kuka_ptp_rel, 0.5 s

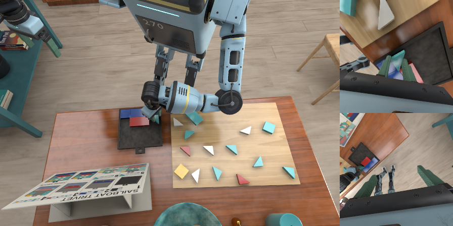R joints 137 54 -88 101 109 -107 51, 461 -294 408, 0 0 -100, 0 -100 0, 110. L joints 67 23 -69 109 50 -102 147, 395 73 41, 1 1 -100, 96 -29 0, 30. Torso joints 440. Camera 748 328 918, -40 -20 -89, -41 91 -2

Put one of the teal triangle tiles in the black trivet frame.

L: PTP_REL {A1 -0.60, A2 0.12, A3 -0.31, A4 -0.23, A5 -0.66, A6 0.63, A7 -0.17}
L: GRIP(25.5)
